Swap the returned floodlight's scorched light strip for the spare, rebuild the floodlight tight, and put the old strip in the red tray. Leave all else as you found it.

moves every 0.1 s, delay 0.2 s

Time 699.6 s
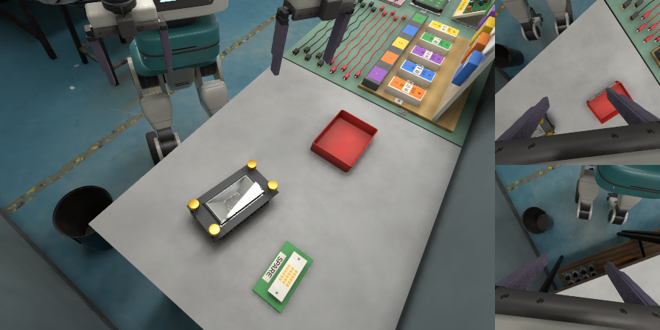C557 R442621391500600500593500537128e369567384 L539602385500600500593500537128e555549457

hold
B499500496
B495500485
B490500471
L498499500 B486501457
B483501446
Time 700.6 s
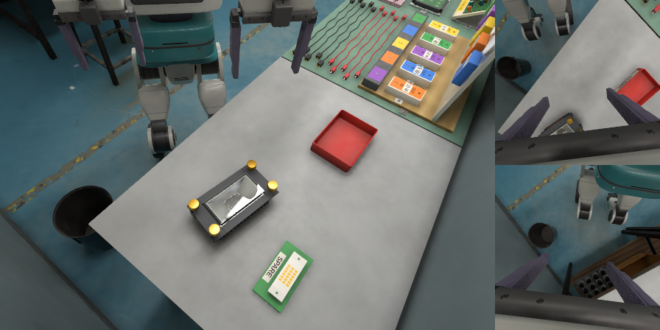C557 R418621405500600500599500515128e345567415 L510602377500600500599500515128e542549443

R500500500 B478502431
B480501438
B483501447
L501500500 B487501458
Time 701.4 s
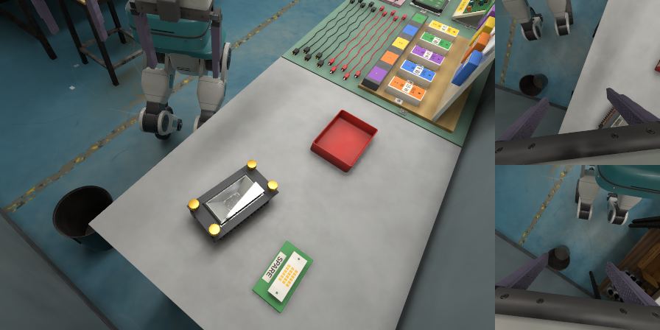C557 R392621431500600500599500484128e325567463 L472602377500600500599500484128e522549430

B523500500
B533500500
B542500500
B550500500
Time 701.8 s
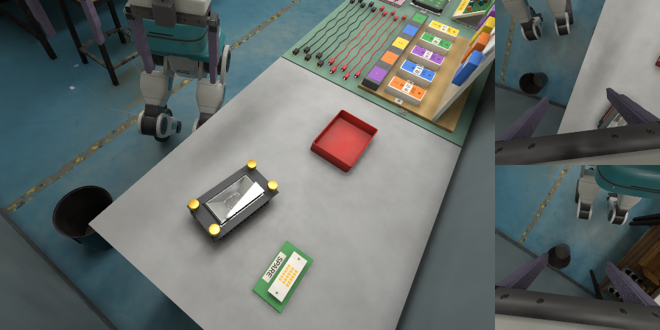C557 R391621422500600500599500484128e324567454 L471602368500600500599500484128e522549422

B557500499
B562500499
B564500500
B565500500
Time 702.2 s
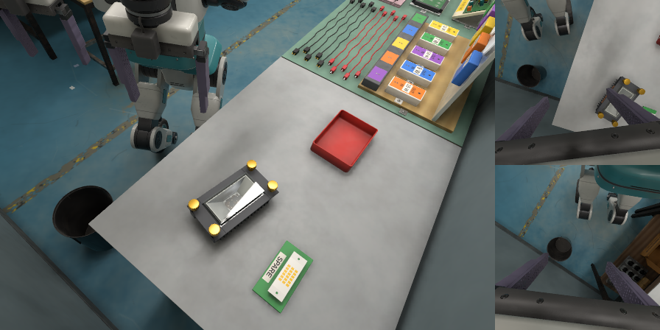C557 R387621398500600500599500484128e320567430 L467602343500600500599500484128e518549397

B564500500
B561500500
B557500500
B550500500
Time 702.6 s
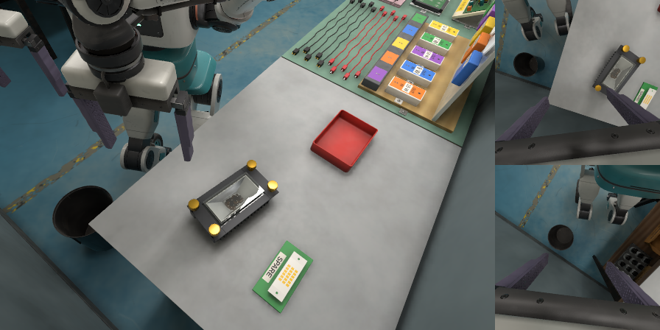C557 R383621370500600500599500484128e316567401 L462602315500600500599500484128e513549369

B542500500
B533500500
B523500500
B512500500
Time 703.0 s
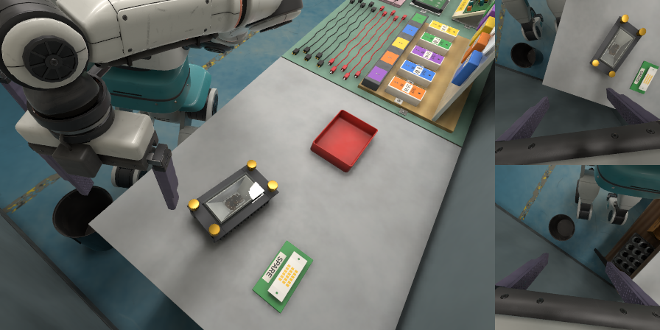C557 R380621351500600500599500484128e313567382 L459602296500600500599500484128e510549350

B503500502
B498500511
B498500523
L501500499 B498500536
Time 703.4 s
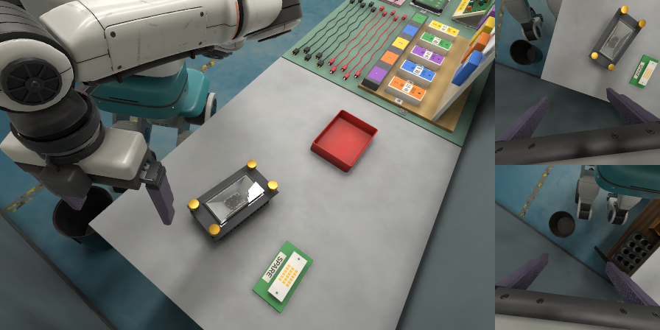C557 R380621347500600500599500485128e313567378 L460602294500600500599500485128e510549348

R501500499 L502500499 B498500546
B498500556
B498499563
B497499569
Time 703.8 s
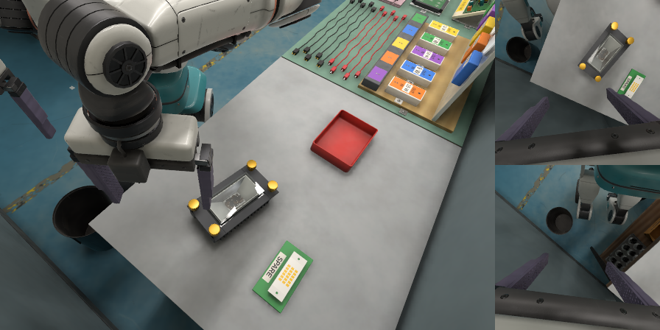C557 R392621342500600500600500499128e321567363 L479602300500600500600500499128e521549361

R500500500 L500500501 B497500573
B497500576
B497500576
B497500573
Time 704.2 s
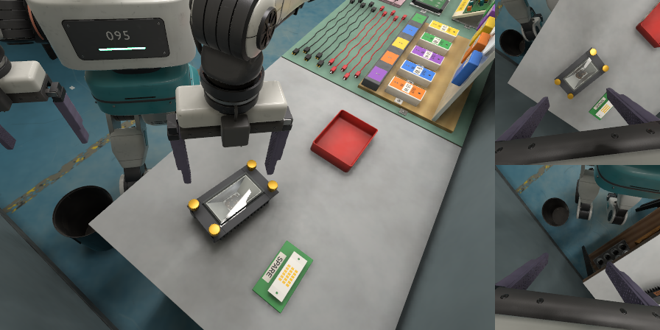C557 R411621337500600500598500521128e338567342 L506602315500600500598500521128e533549384

B497500569
B497500563
B497500555
B498500545
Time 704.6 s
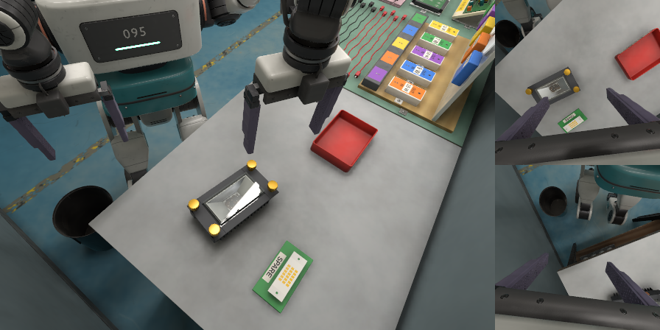C557 R431621336500600500591500542128e358567325 L528602335500600500591500542128e540549408

L499500499 B498500534
B499500523
R499500500 B500500511
L499500499
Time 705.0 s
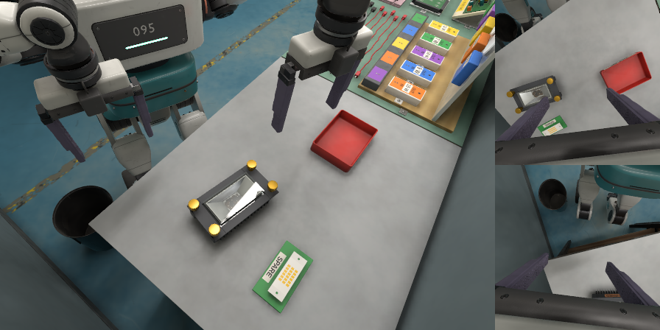C557 R441621338500600500586500551128e370567319 L537602347500600500586500552128e541549421

hold
hold
R500500500
hold
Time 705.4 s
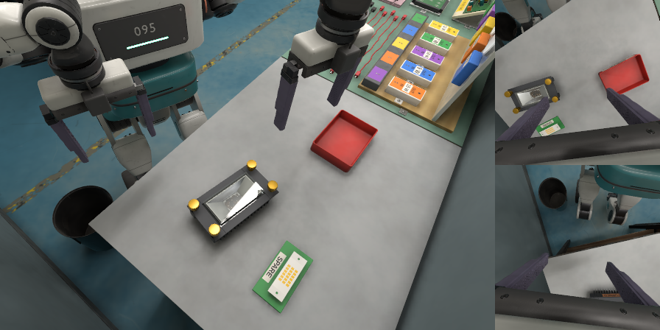C557 R441621338500600500586500552128e370567318 L537602347500600500585500552128e541549421

hold
R505502496500502500460 L497505496500504500460
R512503491500504500460 L494512491500508500460
R522506484500505500460 L489523483500509500460
R530509478500505500460 L484532477500509500460
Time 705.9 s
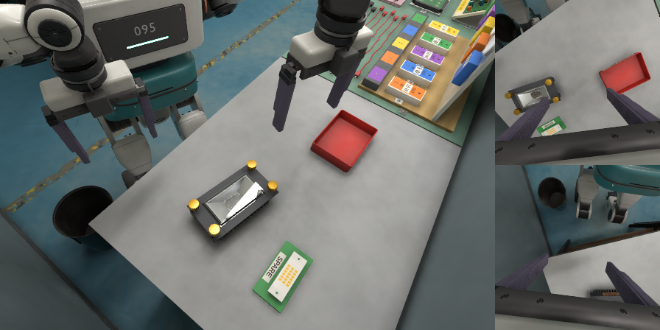C557 R444621336500600500587500549122e372567318 L536605346500600500588500547122e541550419

R536512473500505500460 L482537472500509500460
R539512471500505500460e534502496 L481538471500509500460
R540512471499505499460 L481537472500509500460
R540511471499504499460 L483534475499510500463e488515476
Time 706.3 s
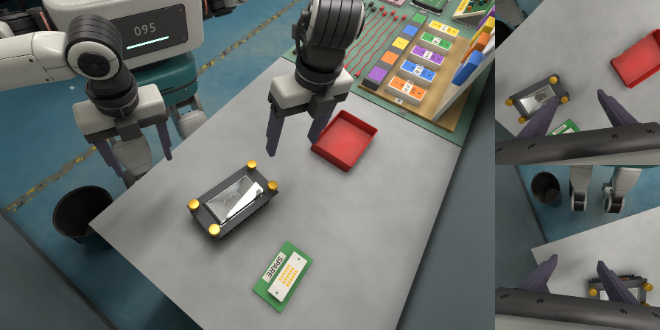C557 R459626326499600501591500542073e386568316 L529620334500600501594500534069e538557408

R537511472499504499480 L487525481499510500500
R533510476499505499500 L492515489499508500500
R525507482499505499500 L496507495499505500500
R516504488499504500500 L499502498
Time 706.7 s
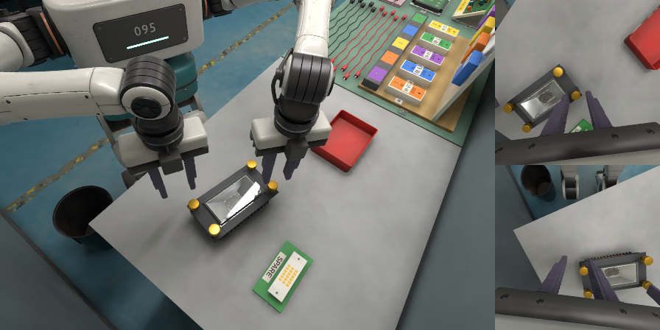C557 R476631315500600501593500536032e402571317 L524631325500600500598500521032e534562399

R507502494499503500500
hold
hold
hold
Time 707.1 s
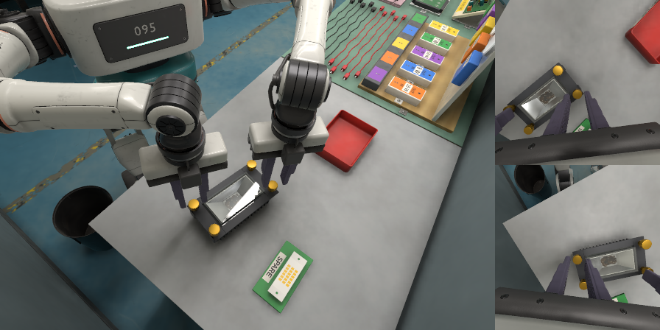C557 R480632312499600500595501531032e406572318 L523632325500600500598500519032e534563399

R500507500500501499500 L500507501500498500500
R500514500500502499500 L500514501500497501500
R500514500 L500515500
R500510500500501500500 L500511500500499500500
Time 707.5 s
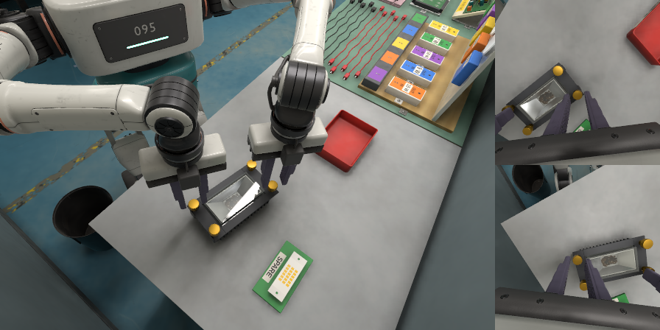C557 R480635312500600500595500530032e405573317 L523635325500600500598500521032e535564399

L500506501
R500502500
hold
R500500500500500500468 L500499499500500500468
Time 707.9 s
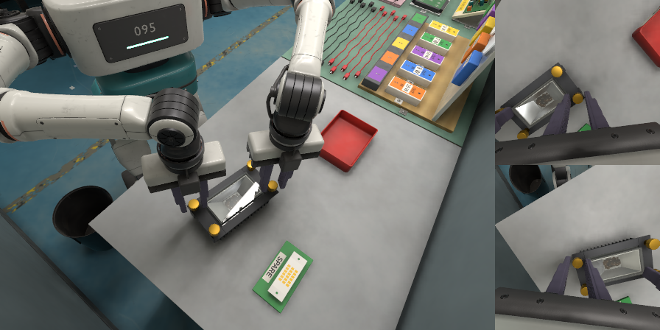C557 R480638312500600500596500529032e405574317 L523638325500600500598500522032e536565399

hold
R500500500 L500500500
hold
hold
hold
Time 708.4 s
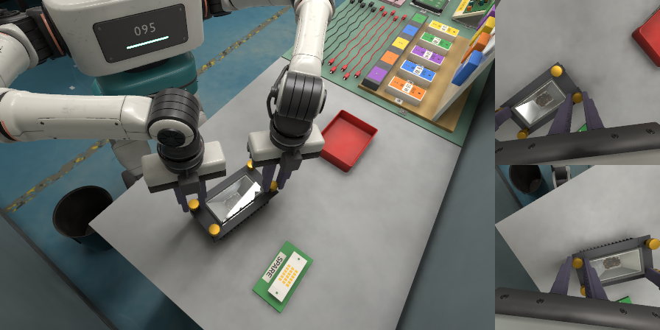C557 R480638312500600500596500529021e405575317 L523638325500600500598500522021e536565399

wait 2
R500500500500478500500 L500501500500478500500
R500500500500456500500 L500501500500456500500e494492500
R500500500500448500500 L500501500500448500500
R500500500500451500500e500501500 L500501500501451500500
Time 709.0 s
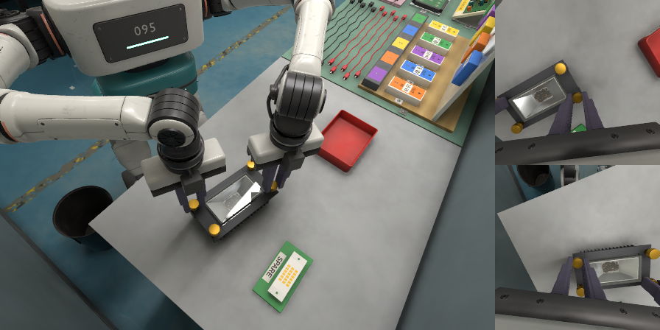C557 R480638312500600500581500558021e405576316 L523638325500600500585500552021e535563399

R500500500500470500500 L500501500500470500500
R500500500500490500500 L500501500500490500500
hold
L500501500500500500500
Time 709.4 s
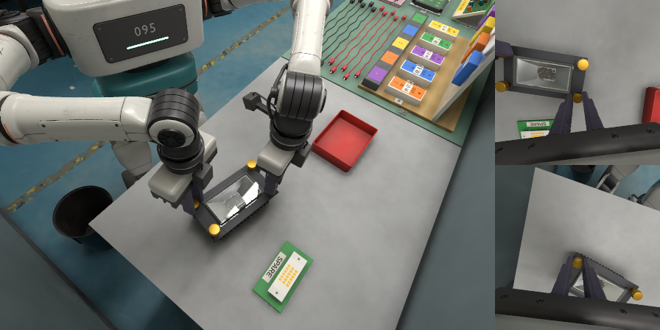C557 R480638312500600500546500589021e405576316 L523638325500600500553500585021e533561399

hold
R500500500500500500510
R500500500500498500509
R500500500500500500500
R500500500500522500500
R500500500500546500500 L500501500500500500500
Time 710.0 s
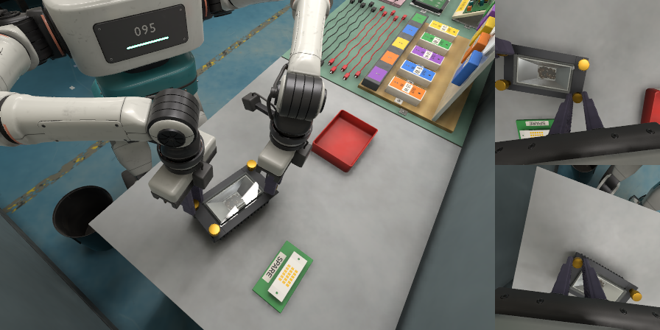C557 R480638312500600500545500589025e405576316 L523638325500600500552500585021e533561399

R500500500500556500500 L500501500500495500500
R501500500500558500500 L500501500500487500500
R501500500500559500500 L500501500500469500500
R500500500500559500500e500491503 L500501500500451500500e499498500
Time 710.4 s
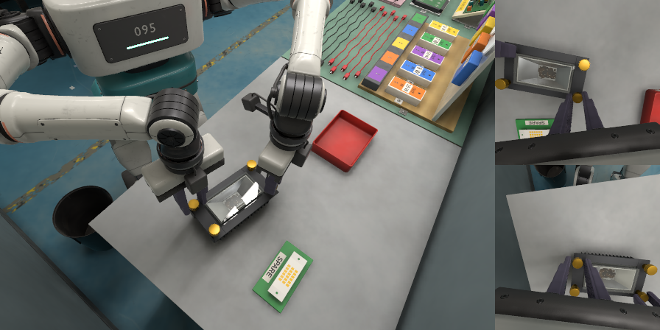C557 R480638312500600500591500542030e405575317 L523638325500600500547500589021e533561399

R500500500500559500500 L500501500500443500500
R500500500500559500500 L500501500500441500500e500500500
R500501500501559500500 L500501500500441500500
R500500500500559499500 L500501500500441500500e501501500
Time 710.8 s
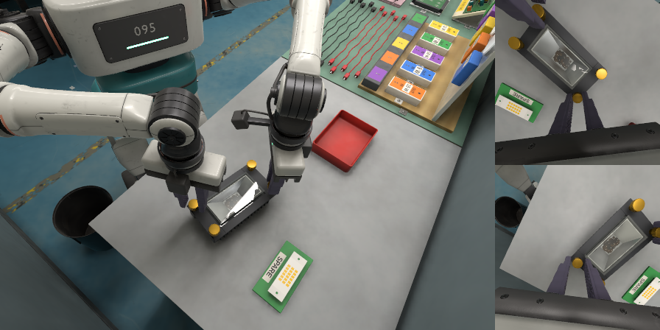C557 R481638312500600500589500455030e406571318 L523638325500600500475500597021e532560399

R500500500500559499500 L500501500500441500500
R500500500500559500500e501489505 L500501500500441500500e501501500
R500500499500559500500 L500501500500441500500
R500500500500558500500 L500501500500441500500e500501500
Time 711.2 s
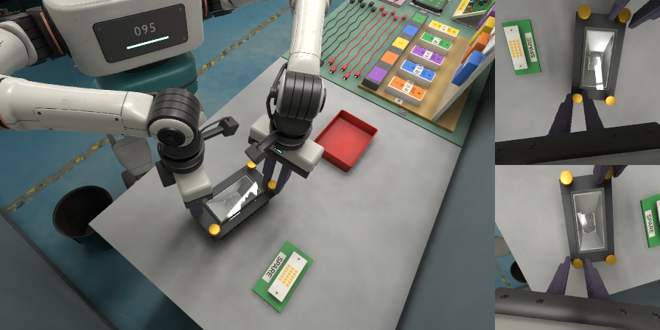C557 R480638312500600500520500402030e406567319 L523638325500600500409500541021e532560399

R500500500500558500500 L500501500500442500500e503504500
R500500500500559500500 L500501500500442500500
R501500500500559500500e502488506 L500501500500441500500e501500500
R500500500500558500500 L500501500500441500500
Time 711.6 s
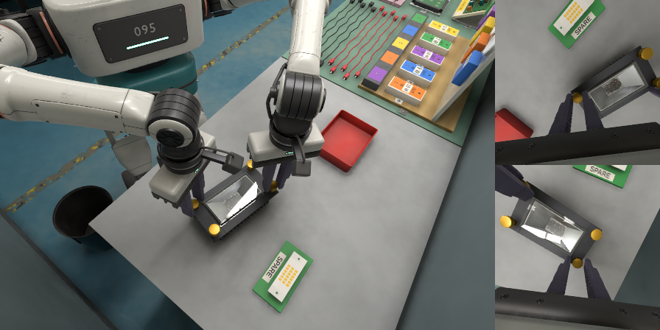C557 R480638312500600500436500423030e406563322 L523638325500600500411500455021e532560399

R500500500500558500500 L500501500500441500500e500501500
R500500500500559500500 L500501500500441500500
R501500500500559500500e504487509 L500501500500441500500e501501500
R500500500500559500500 L500501500500441500500
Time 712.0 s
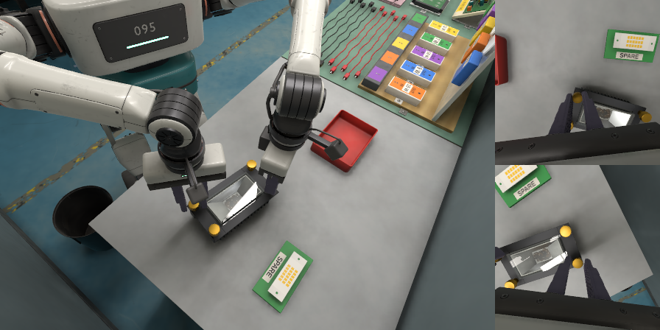C557 R480638312500600500400500501030e407559325 L523638325500600500480500402021e532560399

R500500500500559500500 L500501500500441500500e502502500
R500500500500555500470 L500501500500445500510
R500500500500537500500 L500501500500463500509
R500500500500513500500
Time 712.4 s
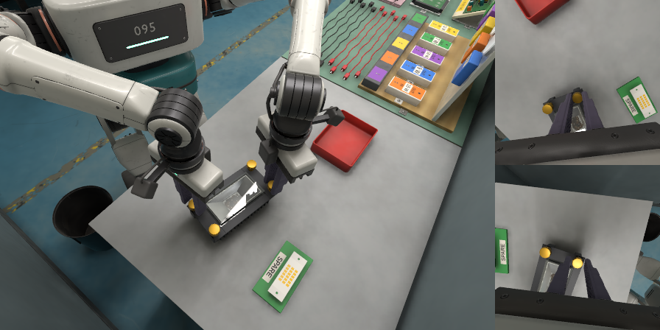C557 R480638312500600500438500579030e409553329 L523638325500600500563500423021e532560399

R500500500500481500500 L500501500500519500500
R500500500500454500500 L500499500500546501500
R500500500500443500500 L501499500500557500500
R500500500500441500500 L501499500499558500500
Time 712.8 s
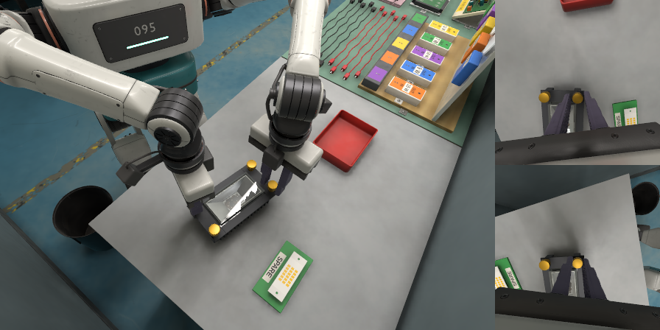C557 R480638312500600500438500578021e408554328 L523638325500600500563500422030e533561399

R500500500500441500500e497510493 L500500500500559500500
R500500500500442500500 L500500500500559500500
R500500500500442500500 L500500500500559500500
R500500500500441500500 L500500500500559500500
